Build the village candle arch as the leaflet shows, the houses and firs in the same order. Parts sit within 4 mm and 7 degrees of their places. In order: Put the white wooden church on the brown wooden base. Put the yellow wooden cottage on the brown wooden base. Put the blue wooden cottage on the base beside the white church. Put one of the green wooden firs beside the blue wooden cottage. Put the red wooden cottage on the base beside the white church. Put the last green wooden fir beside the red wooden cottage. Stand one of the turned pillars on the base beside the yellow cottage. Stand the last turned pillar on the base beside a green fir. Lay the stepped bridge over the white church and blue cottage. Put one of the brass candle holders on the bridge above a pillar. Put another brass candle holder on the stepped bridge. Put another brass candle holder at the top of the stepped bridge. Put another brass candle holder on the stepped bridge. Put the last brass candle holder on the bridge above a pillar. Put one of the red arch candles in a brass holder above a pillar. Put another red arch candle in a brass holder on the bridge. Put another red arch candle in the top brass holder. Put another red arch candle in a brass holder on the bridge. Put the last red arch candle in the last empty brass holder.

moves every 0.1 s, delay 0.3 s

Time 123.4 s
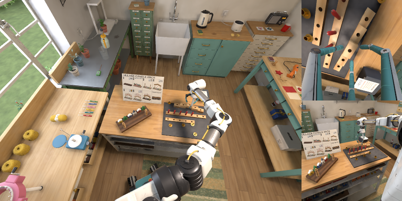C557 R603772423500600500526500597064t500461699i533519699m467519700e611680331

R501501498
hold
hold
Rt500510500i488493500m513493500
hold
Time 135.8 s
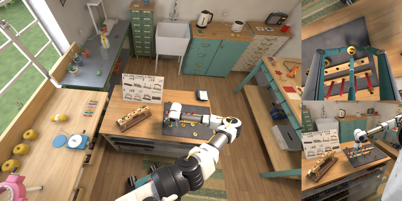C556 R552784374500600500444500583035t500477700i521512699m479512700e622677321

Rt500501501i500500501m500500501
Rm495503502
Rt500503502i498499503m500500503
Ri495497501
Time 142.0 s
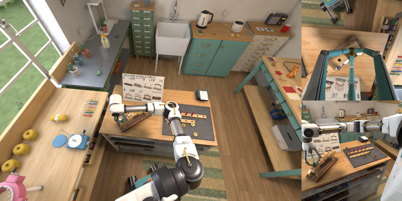C556 R446750368498600500415498553014t500486699i512507700m488507699e540687355

R502508499
R502508499
R502506499
R501504499
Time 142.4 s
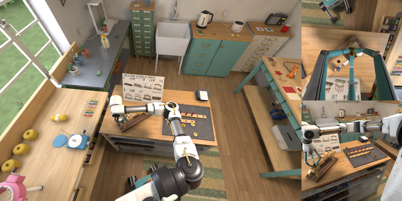C556 R445753368497600500415498553014t500486699i512507700m488507699e541688354

hold
hold
hold
Rt500500501i499500500m501500500
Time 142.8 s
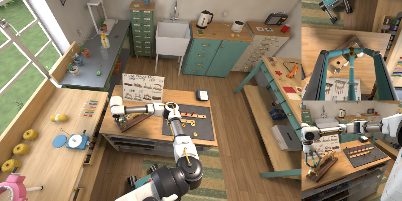C556 R446755368497600500415498553014t500486699i512507700m488507699e541689354

Rt500500501i499500500m500500501
Rt500499500i501500500m499500500
R502499499t500499499i501501500m499501500
R502494499t500498499i502501500m499501499
R503486500t500497500i502501500m498501500
R508475504t500495500i505503500m496502500
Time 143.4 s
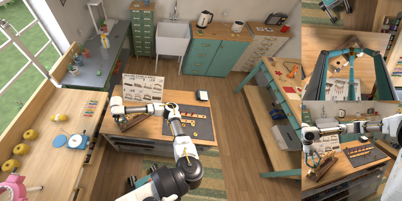C556 R445755368497600500415498553017t500485700i512507700m487507700e541689354

R517468509m496502500
R533469518t500497500m497502500
R547474527
R558483534
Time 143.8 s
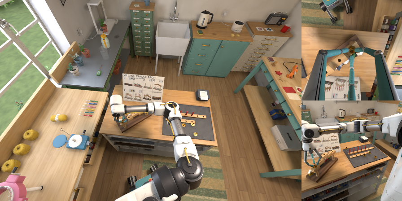C556 R446751368497600500415498553023t500482699i515509700m485509699e541687355

R563490537
R565495538e542489499
R565498539500500499500
R565500539
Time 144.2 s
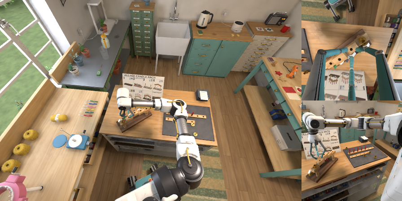C556 R460742377497600500415498553029t500479699i518511700m482510699e552683356

R565501538
R565503538
R565504538
R565506538
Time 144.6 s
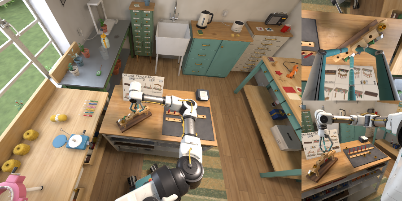C556 R479741389498600500415498553029t500479699i518511700m482510699e567680355

R565507539
R564509539e519494494
R564511538501500499500e516493495
R564514538
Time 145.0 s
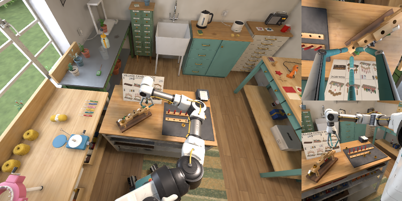C556 R499742402498600499415498553030t500479699i518511700m482510699e579678352

R563516537
R563519537
R562523536
R560529535500500499500
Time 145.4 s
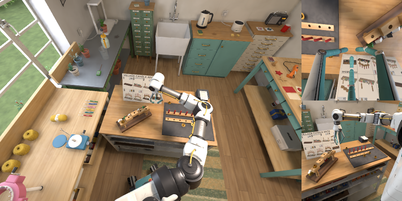C556 R516745413498600500415499553030t500479699i518511700m482510699e587676349

R557535534
R553543531
R547548527
R538553520
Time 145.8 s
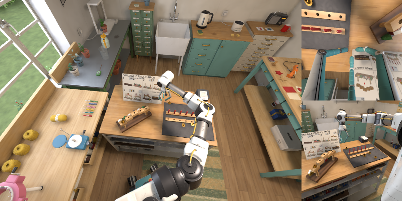C556 R537753426499600499415499553030t500479699i518511700m482510699e590677347

R527553514
R516546508e471516507
R509536503e476512505
R505522500
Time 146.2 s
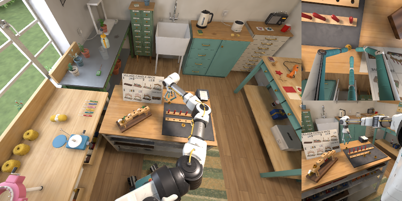C557 R551768435499600499415500553030t500479699i518511700m482510699e586682348

hold
hold
hold
hold
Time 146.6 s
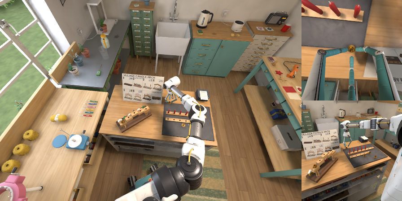C557 R554778436499600499415500553030t500479699i518511700m482510699e582686348

R501507499501500499500
R501513499
R501518498
R502517498
R501512498
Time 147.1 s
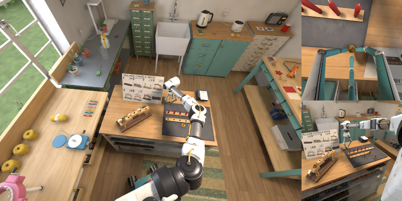C557 R554779437499600500415500553030t500479699i518511700m482510699e582686348

R501507498
hold
hold
hold
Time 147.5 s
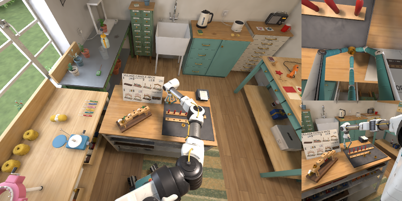C557 R554784437500600500415500553030t500479699i518511700m482510699e580689348

Rt500508500i493496499m507496500
hold
hold
hold
Rt500502500i496497500m503499499
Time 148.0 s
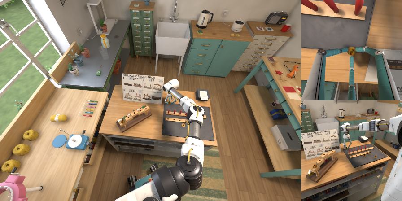C557 R554785437500600500415500553027t500481699i517510700m483510700e579689348

Rt500504500i495496500m504498499
Ri494495500m505498499
Rt500505499i493495498m506497498
Rt500506498i492495497m507497498
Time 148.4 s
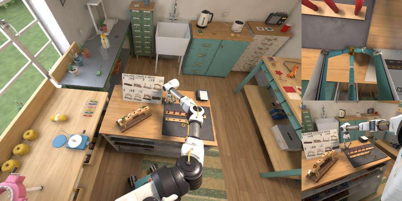C557 R554785437500600500415500553017t500486700i513508700m487507700e579689348

Rt500506497i491495495m507496498
hold
hold
hold
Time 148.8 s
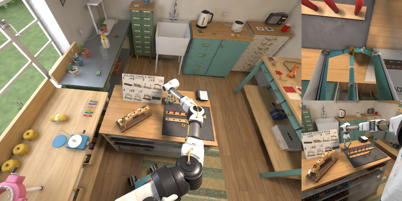C557 R554785437500600500415500553015t500486700i512507701m488507700e579689348

hold
hold
hold
R501501498
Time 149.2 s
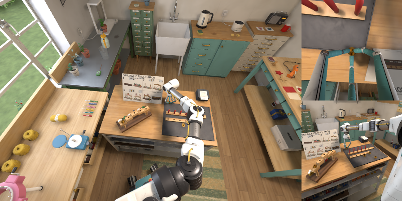C557 R554785437500600500415500553014t500487699i511507699m488507700e579689348

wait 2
R501493498
R501484498
R499469497
R497456495
R491444492
R485436488e510473504
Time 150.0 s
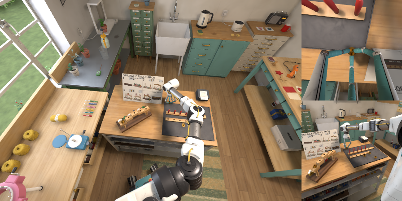C557 R554784436500600500415500553014t500487699i511507699m488507700e580688348

R475435482e508475503
R467438477e504477504
R458445472
R453452469
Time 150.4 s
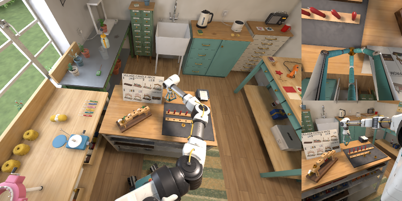C557 R552768435500600501415500553014t500487699i511507699m487507700e586682347

R447459466
R444465464
R441472462
R439477460e475497512
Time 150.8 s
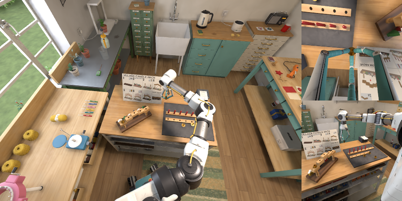C557 R541751429500600501415500553014t500487699i511507699m487507700e590676347

R438482459e471499513
R437485459e467499514
R437489459e464500514
R437492459
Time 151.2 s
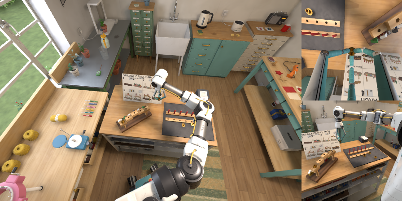C557 R523740418500600501415500553014t500487699i511507699m488507700e588674349

R437494459
R436496459
R436499459499501501500
R436501459
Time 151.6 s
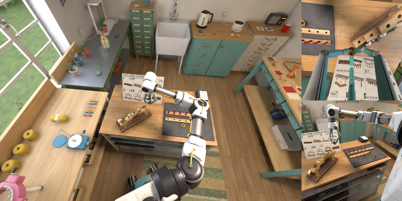C557 R501735403501600501415500553014t500487699i511507699m488507700e580674352

R437504459
R438508459e444507506
R444515463e448509503
R453521469e454509501
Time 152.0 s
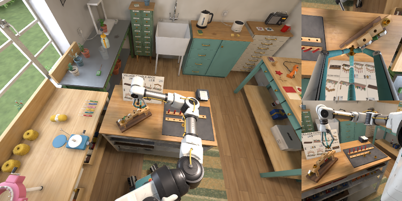C557 R483734392500600500415500553014t500487699i511507699m488507700e567676355

R469524479
R483524488
R494517494
hold
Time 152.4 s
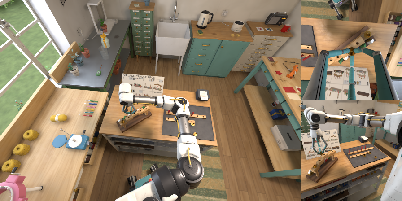C556 R462737379500600500415500553014t500487699i511507699m488507700e553679357

hold
hold
hold
R502501500
